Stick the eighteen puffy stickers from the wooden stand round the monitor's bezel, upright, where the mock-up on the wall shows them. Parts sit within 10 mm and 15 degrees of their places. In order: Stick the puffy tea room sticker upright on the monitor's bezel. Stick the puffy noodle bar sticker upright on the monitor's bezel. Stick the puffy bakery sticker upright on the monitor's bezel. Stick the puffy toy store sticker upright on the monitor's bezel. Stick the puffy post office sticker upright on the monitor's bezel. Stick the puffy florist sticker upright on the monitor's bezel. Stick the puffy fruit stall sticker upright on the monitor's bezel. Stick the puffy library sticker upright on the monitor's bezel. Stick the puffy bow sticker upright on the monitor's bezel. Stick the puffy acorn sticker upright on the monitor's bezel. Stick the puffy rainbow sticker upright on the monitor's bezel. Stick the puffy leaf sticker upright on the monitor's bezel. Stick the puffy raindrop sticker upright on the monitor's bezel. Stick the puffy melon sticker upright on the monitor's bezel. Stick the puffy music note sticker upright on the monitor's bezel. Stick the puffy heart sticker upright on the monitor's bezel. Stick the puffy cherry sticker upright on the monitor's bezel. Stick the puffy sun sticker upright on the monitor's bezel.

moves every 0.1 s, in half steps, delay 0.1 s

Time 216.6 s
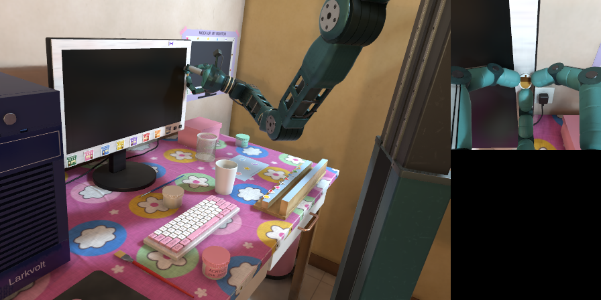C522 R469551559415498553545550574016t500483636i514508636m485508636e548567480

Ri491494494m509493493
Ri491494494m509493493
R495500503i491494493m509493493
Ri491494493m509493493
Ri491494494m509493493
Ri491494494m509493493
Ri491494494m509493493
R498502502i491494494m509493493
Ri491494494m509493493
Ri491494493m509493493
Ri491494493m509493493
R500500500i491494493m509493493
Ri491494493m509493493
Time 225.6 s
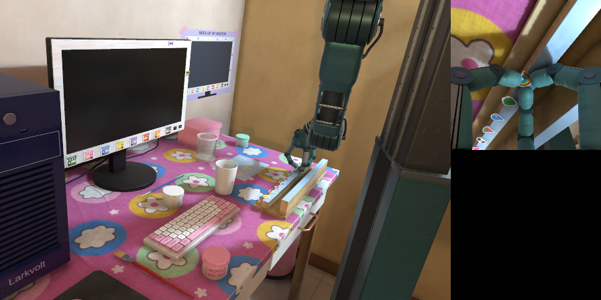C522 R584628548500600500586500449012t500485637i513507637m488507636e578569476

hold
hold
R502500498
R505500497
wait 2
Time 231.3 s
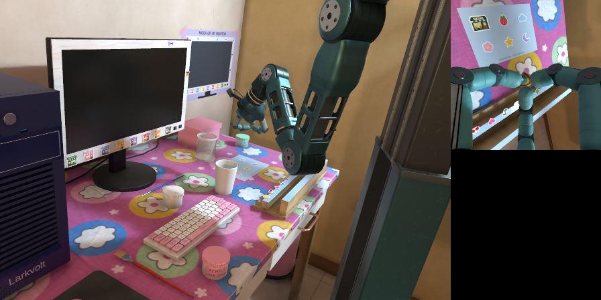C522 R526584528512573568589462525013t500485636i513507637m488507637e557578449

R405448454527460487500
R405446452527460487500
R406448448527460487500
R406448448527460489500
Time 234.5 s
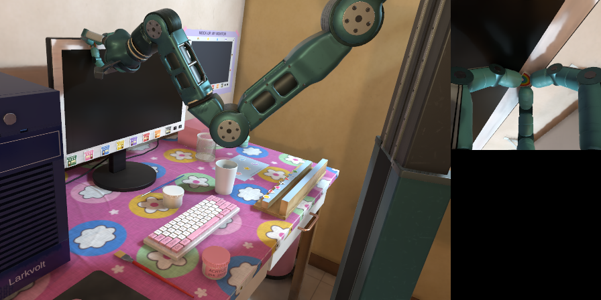C522 R417525472415499553501400499013t500485636i513507636m488507637e508559440

Rt500504498i495496496m505496496
Rt500506496i492494494m508494494
Rt500507495i491493492m509493492
Ri491493492m509493492
R498498502i491493492m509493492
R495498503i491493493m509493493
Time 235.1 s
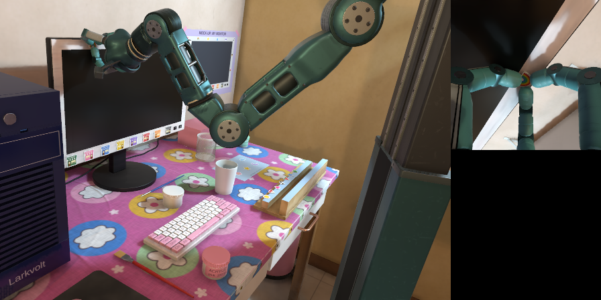C522 R417525472415499553501400499012t500485636i513507636m488507637e508559440

R495498503i491493493m509493493
Ri491493493m509493493
Ri491493493m509493493
R495498503i491493493m509493493
R498500502i491493493m509493492
Ri491493493m509493492
Ri491493493m509493493
Ri491493493m509493493
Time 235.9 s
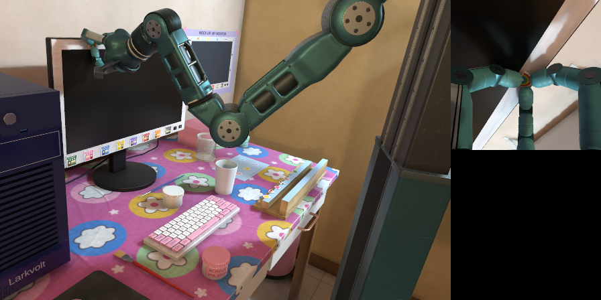C522 R417525472415499553501400499012t500485636i513507636m488507637e508559440

R500500500i491493493m509493493
Ri491493493m509493493
Ri491493493m509493493
Ri491493493m509493493
Rt500507496i492493493m509493493
R498500502t500503498i496497497m504497497
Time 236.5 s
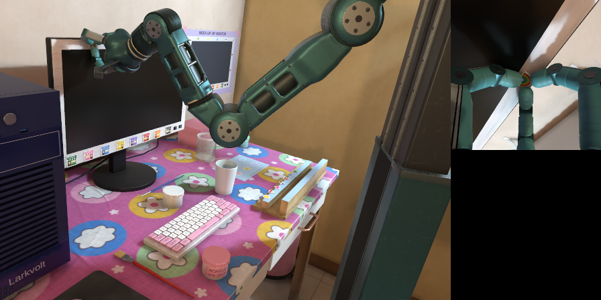C522 R417525472415499553501400499012t500485636i513507636m488507637e508559440

R495500503t500499500i500500501m501500500
Ri501501500m499501500
R495500503t500499500
hold
R500500500
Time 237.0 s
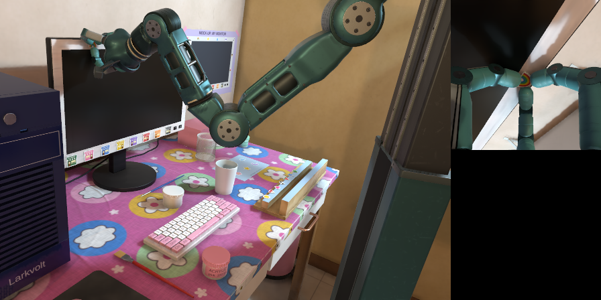C522 R416525473415499553501400499013t500485636i513508636m488507636e508559440

hold
Rm499501501
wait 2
R502500498t500497500i502501500m496502501
R511500494500500502500
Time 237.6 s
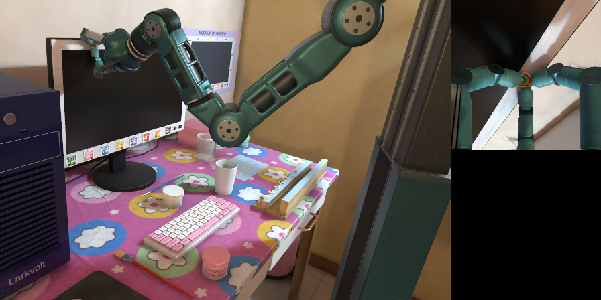C522 R417525472415499553501400499016t500484636i514508636m486508637e508559440

R531504487493506505500i502501500
R550508485484514507500m499501499
R571518493475522512500m500500499
R586530510469528513500
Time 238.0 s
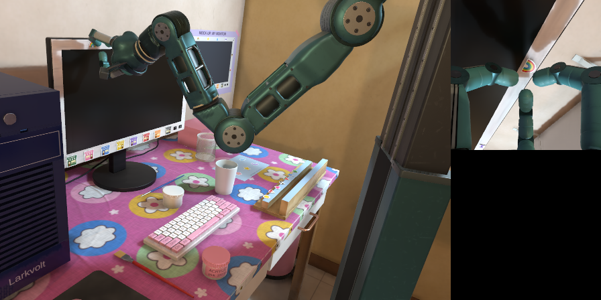C522 R427528470420500561507401510021t500481636i516509636m484509637e513563437

R590542531465532514500
R589548549465534514500
R587552559467534512500
R584552560467534512500
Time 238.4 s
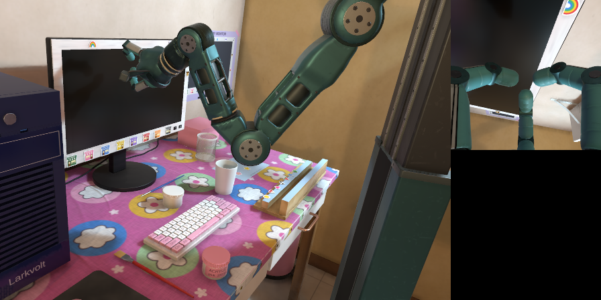C522 R447538480437511577522407531021t500481636i516509636m484509637e524570439

R585552558467536512500
R585552557470536511500
R585552557470536511500
R585552557470536511500
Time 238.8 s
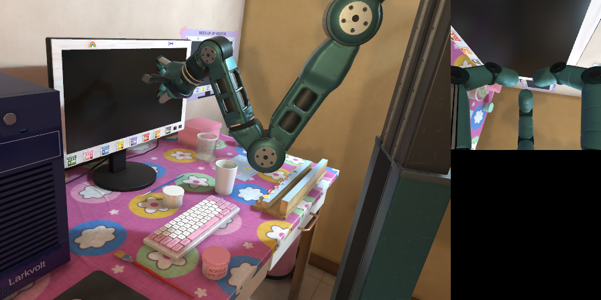C522 R466550493457526587540419544021t500481636i516509636m484509637e535574443

R585554557470538511500
R585554555472538511500
R588552553471538513500
R588552553471538513500
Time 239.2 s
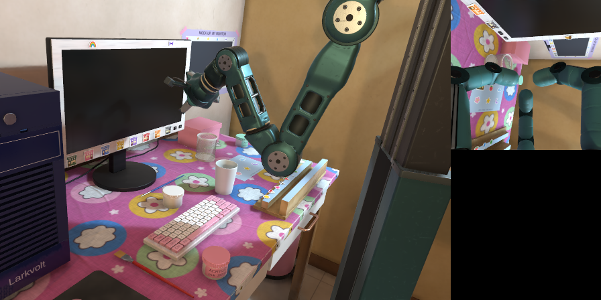C522 R486562505479543588559434546021t500481636i516509636m484509637e546577445

R588552551472538511500
R589552549472540511500
R589552547471540513500
R589552545473540513500
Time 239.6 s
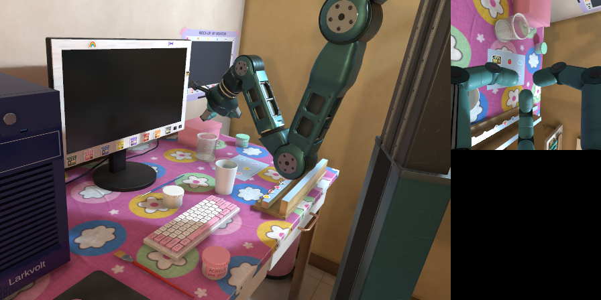C522 R506574515499561580578450539021t500481636i516509636m484509637e554578446

R590552543473540513500
R592552542473540513500
R594552540473542513500
R595552538473542513500
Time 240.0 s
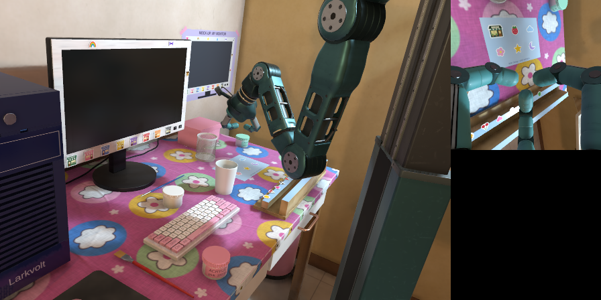C522 R527586524514576563592466521021t500481636i516509636m484509637e558579447

R595552536475542516500
R595552534475540516500
R595552534474540518500
R595552534474542520500
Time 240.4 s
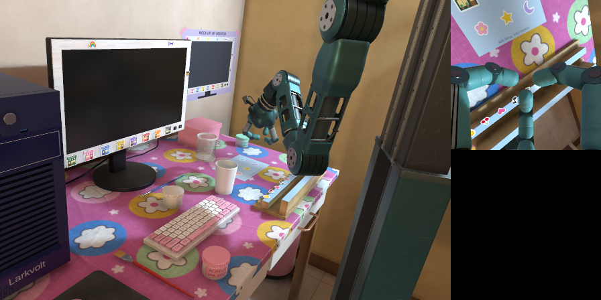C522 R548598531519589541598480497021t500481636i516509636m484509637e562578452

R598552530476542520500
R596552528476540520500
R589554525478538520500
R580556521478536520500
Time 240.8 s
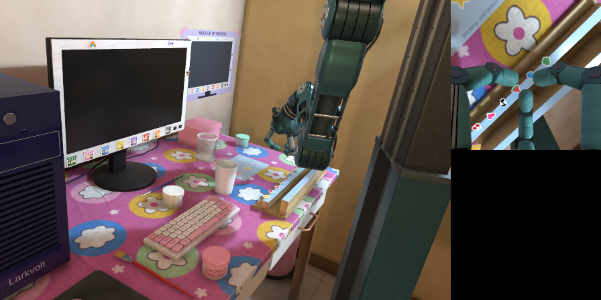C522 R568610536513597518595493470021t500481636i516509636m484509637e568576460

R558558515480532519500
R539558511483526517500
R521552506485518514500
R510540502490514508500
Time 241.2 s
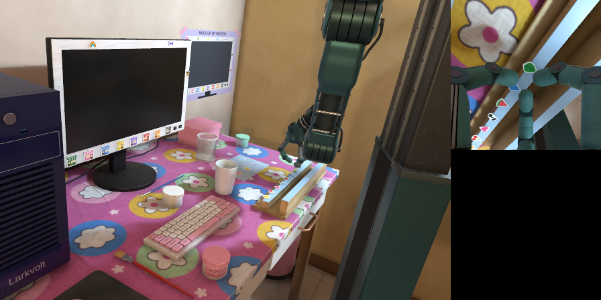C522 R578623539502600502588500452021t500481636i516509636m484509637e573574466

R504522501495508503500
R502506500
hold
hold
R500508500
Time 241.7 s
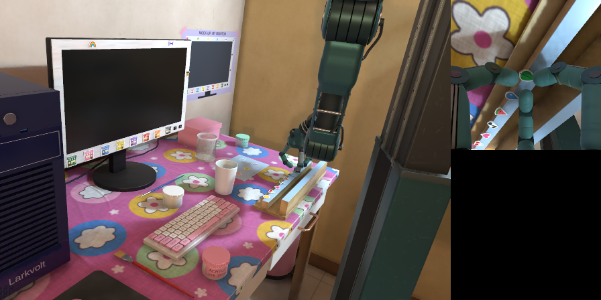C522 R578625539500600500586500448021t500481636i516509636m484509637e573574467

R500516502
R500516502
R502512502
hold
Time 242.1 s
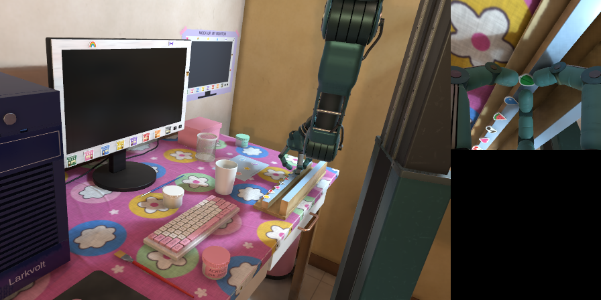C522 R578628539500600500586500449021t500481636i516509636m484509637e573573467

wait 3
R500502500
hold
Ri501501501
hold
Rm499500501
hold
R500498500
R500494500
hold
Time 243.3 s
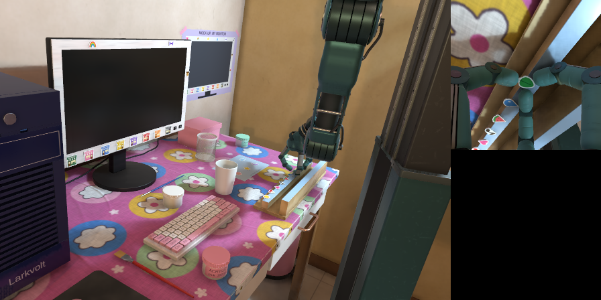C522 R578628539500600500586500449021t500481636i517510637m484510637e573573467

R498500500
hold
R500502498
hold
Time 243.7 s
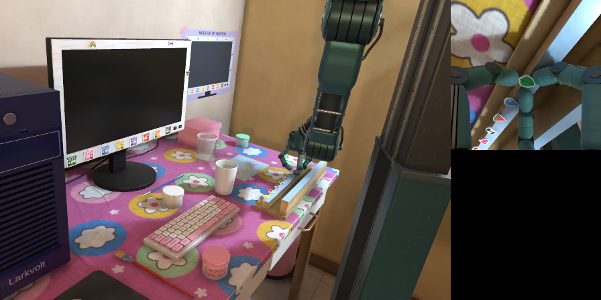C522 R578628539500600500586500449021t500481636i517510637m483510637e573573467

R500500500
hold
R500496500
R500494500
R500498500
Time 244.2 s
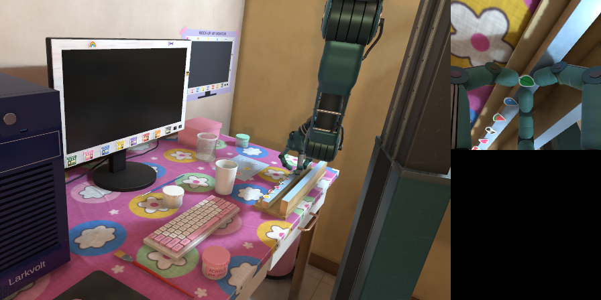C522 R578628539500600500586500449021t500481636i517510637m483510637e573573467

R500504500
hold
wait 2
Rt500505501i495497500m505497500
hold
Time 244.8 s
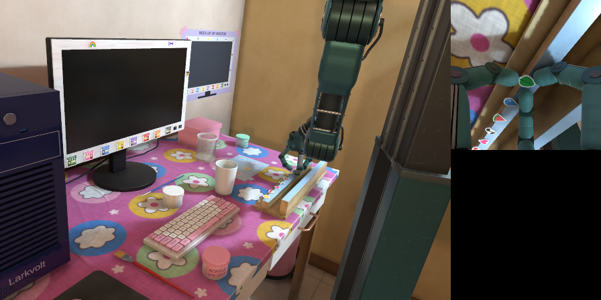C522 R578628539500600500586500449021t500481636i517510637m484510637e573574467

Rt500505500
Rt500500499i495497499m505497499
Rt500501498i498499498m502499498
Rt500502498i497498497m503498497
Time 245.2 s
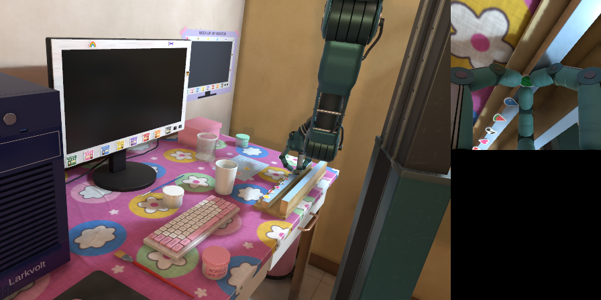C522 R578628539500600500586500449013t500485637i513507638m487507638e573574467

hold
hold
R500496500
R500488500502498500500
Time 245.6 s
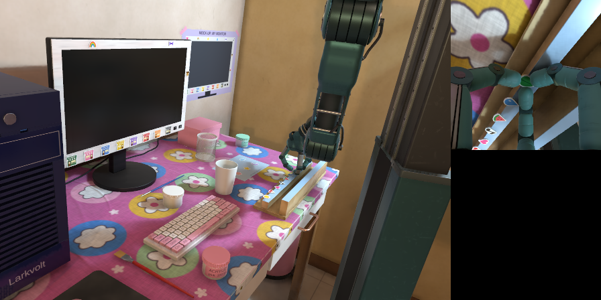C522 R578628539500600500586500449013t500484637i513507637m487507637e573574467

R492468499507492495500
R481448494512484488500
R455436490517472483500
R430434483522464480500
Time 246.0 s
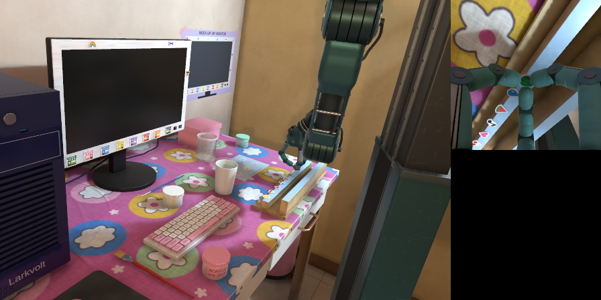C522 R576620538506600507590498456013t500484637i513507637m487507637e570575463

R408440479524460478500
R395450474524460480500
R390456469524458482500
R390462465524458482500
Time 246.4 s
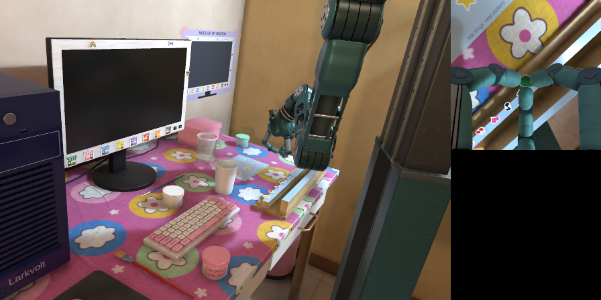C522 R555607534516594529598488484013t500484637i513507637m487507637e563578453

R390464465524458482500
R391464463523458484500
R389466461525458486500
R392468459527460487500
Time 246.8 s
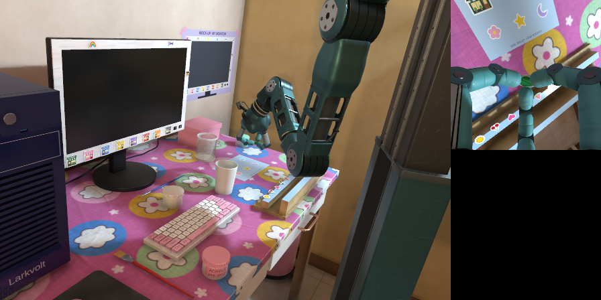C522 R531599527516585551596475512013t500484637i513507637m487507637e560579446

R392468456527460487500
R393468452527458487500
R396468448527458487500
R398468444527458489500
